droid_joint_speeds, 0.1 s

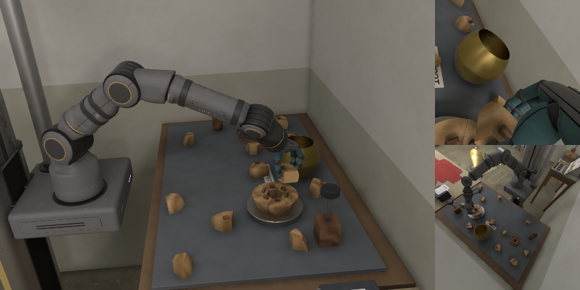R joints 23 44 10 69 32 46 -69, 631 -65 120, 4 2 -100, 82 57 4, 38, tips 13 12 104, 18 63 105, 4 63 105. Torso joints 461. Base. Camera 427 -1000 694, 2 89 -46, 100 -5 -5

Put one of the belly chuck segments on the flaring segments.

[0.00, 0.00, 0.00, 0.00, 0.00, 0.00, 0.00, 0.71, 0.000, 0.000, 0.000, 0.000, 0.000, 0.000, 0.000, 0.000, 0.000, 0.000, 0.000, 0.000, 0.00]
